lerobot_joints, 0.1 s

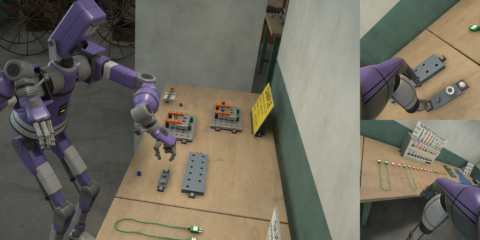R joints 137 93 -70 124 -98 101 -132, 375 -406 319, 0 0 -100, 92 -38 0, 96, tips 15 -12 123, 21 106 124, 4 106 125, -13 107 122. L joints 108 7 -84 73 44 -91 84, 621 -17 100, -2 5 -100, -94 -34 0, 19, tips 15 -23 124, 15 -71 125, 6 -43 74, -10 -40 66. Torso joints 427. Base. Camera 1193 -1091 954, -38 79 -48, 88 47 7
{"right_j1.pos": 137.1, "right_j2.pos": 92.7, "right_j3.pos": -69.8, "right_j4.pos": 123.9, "right_j5.pos": -97.5, "right_j6.pos": 101.4, "right_j7.pos": -131.8, "right_grip.pos": 100, "right_thumb_x.pos": 15.0, "right_thumb_y.pos": -12.1, "right_thumb_z.pos": 123.1, "right_index_x.pos": 21.1, "right_index_y.pos": 105.7, "right_index_z.pos": 124.2, "right_middle_x.pos": 4.0, "right_middle_y.pos": 106.3, "right_middle_z.pos": 125.3, "right_ring_x.pos": -12.5, "right_ring_y.pos": 106.7, "right_ring_z.pos": 121.6, "left_j1.pos": 108.4, "left_j2.pos": 7.2, "left_j3.pos": -84.5, "left_j4.pos": 73.3, "left_j5.pos": 44.2, "left_j6.pos": -91.3, "left_j7.pos": 83.6, "left_grip.pos": 20, "left_thumb_x.pos": 15.0, "left_thumb_y.pos": -23.2, "left_thumb_z.pos": 124.1, "left_index_x.pos": 15.4, "left_index_y.pos": -70.7, "left_index_z.pos": 125.0, "left_middle_x.pos": 6.3, "left_middle_y.pos": -43.2, "left_middle_z.pos": 74.0, "left_ring_x.pos": -9.9, "left_ring_y.pos": -40.1, "left_ring_z.pos": 65.7, "t1.pos": 426.7, "forward.pos": 0.0, "left.pos": 0.0, "turn_left.pos": 0.0}

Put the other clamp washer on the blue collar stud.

{"right_j1.pos": 137.2, "right_j2.pos": 92.7, "right_j3.pos": -69.7, "right_j4.pos": 123.9, "right_j5.pos": -97.4, "right_j6.pos": 101.5, "right_j7.pos": -131.7, "right_grip.pos": 100, "right_thumb_x.pos": 14.9, "right_thumb_y.pos": -12.0, "right_thumb_z.pos": 123.1, "right_index_x.pos": 21.1, "right_index_y.pos": 105.6, "right_index_z.pos": 124.3, "right_middle_x.pos": 3.9, "right_middle_y.pos": 106.3, "right_middle_z.pos": 125.3, "right_ring_x.pos": -12.6, "right_ring_y.pos": 106.7, "right_ring_z.pos": 121.6, "left_j1.pos": 106.5, "left_j2.pos": 2.4, "left_j3.pos": -85.1, "left_j4.pos": 65.9, "left_j5.pos": 42.4, "left_j6.pos": -86.1, "left_j7.pos": 84.0, "left_grip.pos": 19, "left_thumb_x.pos": 15.2, "left_thumb_y.pos": -23.2, "left_thumb_z.pos": 124.1, "left_index_x.pos": 15.3, "left_index_y.pos": -70.5, "left_index_z.pos": 125.0, "left_middle_x.pos": 6.2, "left_middle_y.pos": -43.1, "left_middle_z.pos": 74.1, "left_ring_x.pos": -9.9, "left_ring_y.pos": -40.2, "left_ring_z.pos": 65.5, "t1.pos": 426.5, "forward.pos": 0.0, "left.pos": 0.1, "turn_left.pos": 0.0}
